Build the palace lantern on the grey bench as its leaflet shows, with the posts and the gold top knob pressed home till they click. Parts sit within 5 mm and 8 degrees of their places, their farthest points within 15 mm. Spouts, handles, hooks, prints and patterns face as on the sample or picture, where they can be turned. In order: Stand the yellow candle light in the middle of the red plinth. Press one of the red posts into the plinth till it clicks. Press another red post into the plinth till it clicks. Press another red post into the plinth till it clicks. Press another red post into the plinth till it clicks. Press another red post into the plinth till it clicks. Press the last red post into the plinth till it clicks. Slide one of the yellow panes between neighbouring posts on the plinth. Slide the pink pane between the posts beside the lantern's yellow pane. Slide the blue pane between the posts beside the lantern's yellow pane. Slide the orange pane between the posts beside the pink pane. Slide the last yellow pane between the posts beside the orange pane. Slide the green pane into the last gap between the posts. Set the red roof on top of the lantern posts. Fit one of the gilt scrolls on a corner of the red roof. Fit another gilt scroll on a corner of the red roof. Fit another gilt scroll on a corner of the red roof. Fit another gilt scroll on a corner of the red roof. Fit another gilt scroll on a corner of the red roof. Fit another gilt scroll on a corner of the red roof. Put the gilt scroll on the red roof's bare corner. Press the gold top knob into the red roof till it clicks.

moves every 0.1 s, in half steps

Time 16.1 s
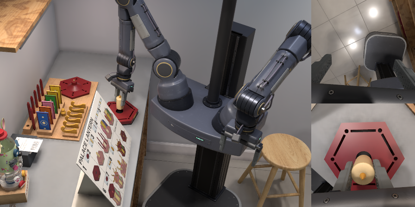C538 R470808633488598485429502570034e479672641 L581751494500600500418500557110e629663547

R500510502502500502500e452516431
R498504506504500502500e473510454
Re493502484
R502498502
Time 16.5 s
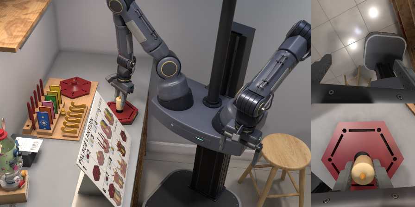C538 R469809633486598487428500570034e472675631 L581751493500600500418500557110e629662547

hold
hold
R500504496498500500500e487508483
R500506492e476514464
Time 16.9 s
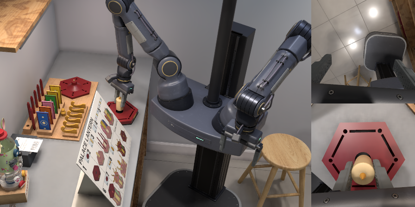C538 R469810632487598486428500570034e471675630 L581751494500600500418500557110e629662547

R500508494e472518460
R502510498e470522460
R502512500500502500500e470526460
R502510500e471528458
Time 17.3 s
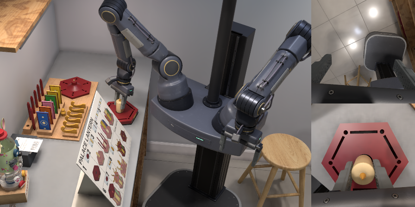C538 R469812632487598486429501570034e465680621 L581751493500600500418500557110e629662547

R500508502e475528456
R500510502e478526463
R502498500e503496508
hold
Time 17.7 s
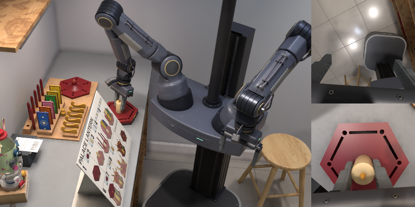C538 R469813632486598486429500571034e462683616 L581751493500600500418500557110e629662547

hold
hold
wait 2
R500500502
hold
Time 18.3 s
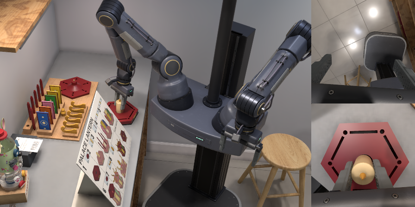C538 R469813632487598486429501570034e463682617 L581751493500600500418500557110e629662547

R500500502500498500500
R500500502
R500500502
R500500500
hold
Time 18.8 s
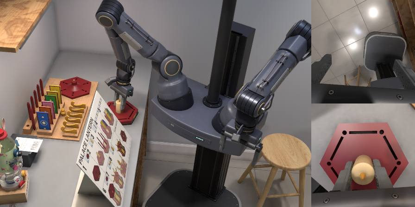C538 R469813632487598486428501570034e462682617 L581751493500600500418500557110e629662547

R502500500
R504498500
R504498502
hold
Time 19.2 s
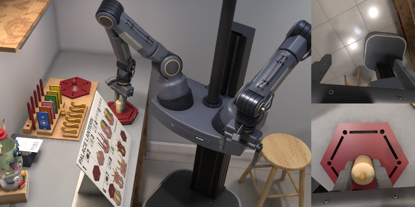C538 R469813632487598486428501570034e462683617 L581751493500600500418500557110e629662547

R502500504
hold
R500500502
R498500500
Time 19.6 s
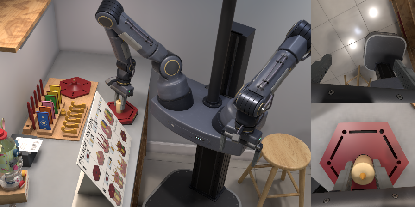C538 R469813632487598486428501570034e462683617 L581751493500600500418500557110e629662547

R500502500
R502504500e489512485
R504508500e483520477
R502510500e482526473
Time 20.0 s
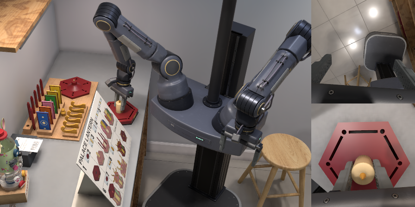C538 R469815632487598486428501570034e460685614 L581751493500600500418500557110e629662547

R502510500e482526473
R500510500e482526473
R500506502e487520481
R502502502500500502526e493510492
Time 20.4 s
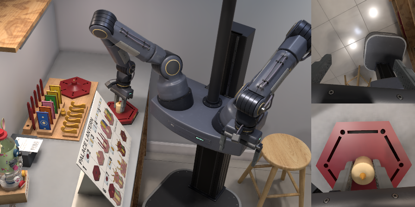C538 R469817632487598486428500570034e456691609 L581751493500600500418500557110e629662547

R502502500e494508494
R502502500e495508488
Re497508488
hold
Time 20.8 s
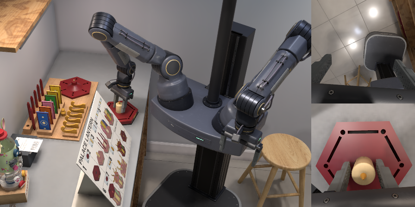C538 R469817632486598486428500570052e456692607 L581752493500600500418500557110e629662547

hold
hold
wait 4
R502500502
R502502502
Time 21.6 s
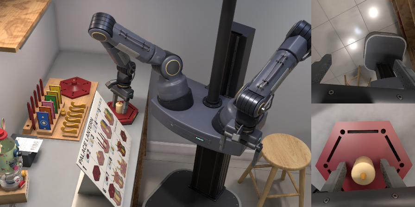C538 R469817632486598486428500570060e455693607 L581751493500600500418500557110e629662547

hold
hold
hold
R500484502
R500468502
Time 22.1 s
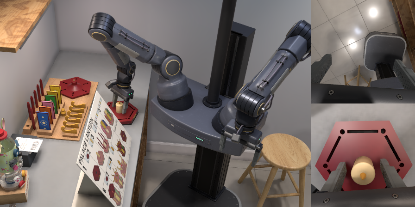C538 R469816632486598486428500570060e456691607 L581751493500600500418500557110e629662547

R502444500
R498428498500502498470
R477432491502508498500
R451446485504514498500e588438503
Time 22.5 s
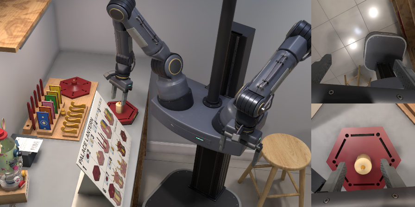C538 R467803631486598486430500572054e477671615 L581751494500600500418500557110e629662547

R423464475504520496500e538484442
R404474466502526494500e505518394
R400480462502526494500e491538383
R398482462502528496500e487548391
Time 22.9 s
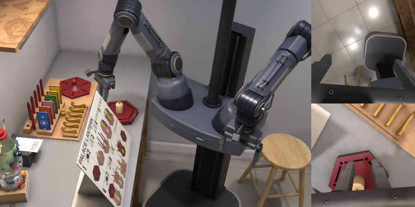C538 R447796624488599491443500582030e481673596 L581751493500600500418500557110e629662547

R402484464502528496500
R400482464502528496500 L502498502
R400482466502528494500
R398482464502528494500e469562450
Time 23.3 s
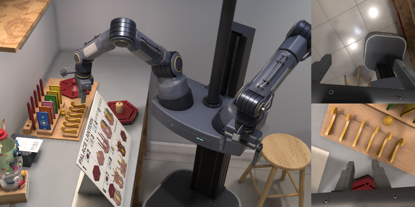C538 R425793616491600496461500592030e476685579 L581751493500600500418500557110e629662547

R402484464500528496500e466562464
R400484464500528496500e461560478
R402482466500528496500e456558491
R402482466500528496500e452558503
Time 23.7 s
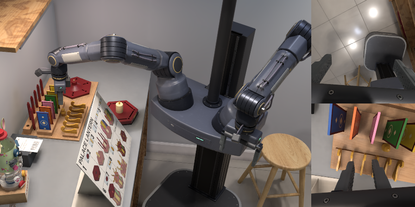C538 R402789608495600499482500598030e468699573 L581751493500600500418500557110e629662548

R400482464500526496500e447560515
R400482464498526496500e442562528
R410490466498524496500e441562538
R424498471498522498500e447560541
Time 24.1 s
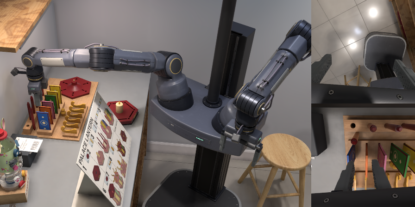C538 R381786600500600501501499600030e456712579 L581751493500600500418500557110e629662548

R451506483498514500500
R476510493498506500500
R494506498
hold
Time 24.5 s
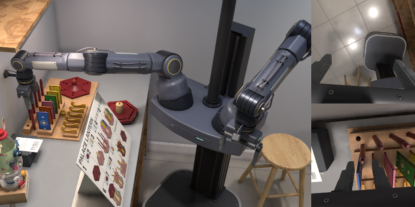C538 R374788597501600500508500600030e450719583 L581751493500600500418500557110e629662548

hold
hold
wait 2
R502496500
hold
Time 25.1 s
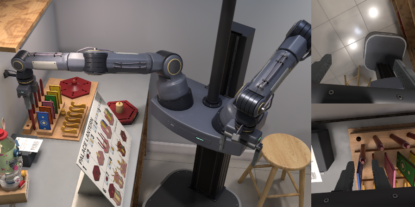C538 R374788597500600500508500600030e450719583 L581751493500600500418500557110e629662548

hold
hold
R502508502
R500524502
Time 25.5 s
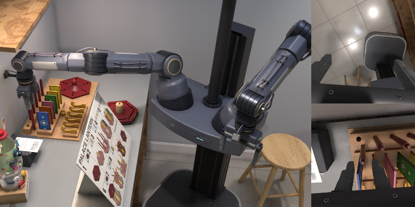C538 R374790597500600500507500600030e450719583 L581751493500600500418500557110e629662548

R500548500
R502568500500500502500
R504576502
R502572500
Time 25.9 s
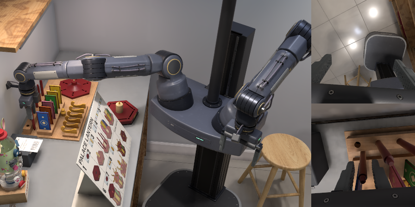C538 R374805597500600500507500600030e449725583 L581751493500600500418500557110e629662548

R502554500
R502534500500500500470e496528498
R502514502
R502504500
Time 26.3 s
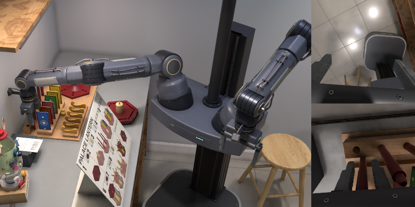C538 R374811597500600500507500600030e448731583 L581751493500600500418500557110e629662547

hold
R502498500
hold
hold
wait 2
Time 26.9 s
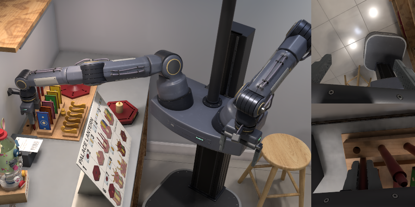C538 R374812597500600500507500600012e448731583 L581751493500600500418500557110e629662547

R502484502
R502466502
R502436500
R504414500
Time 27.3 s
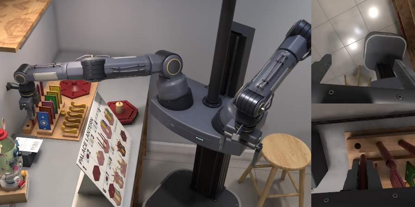C538 R374802597500600500507500600012e449727582 L581751493500600500418500557110e629662547

R508402504
R514400505e518448497
R522412507e521456491
R529424510
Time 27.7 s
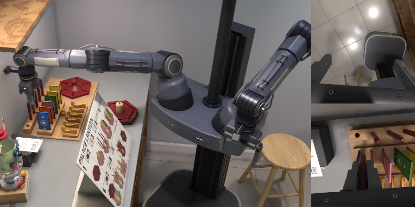C538 R377782598500600500507500600012e453715582 L581751493500600500418500557110e629662548

R539436516
R549446521
R555460523
R565474526
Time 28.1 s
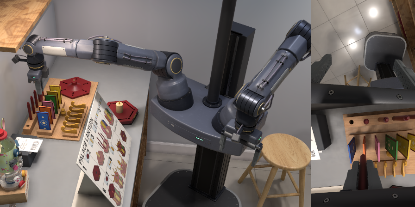C538 R388772603500600500507500600012e460703579 L581751493500600500418500557110e629662548

R574488531e548458477
R584502533e548464475
R590514538
R592526540
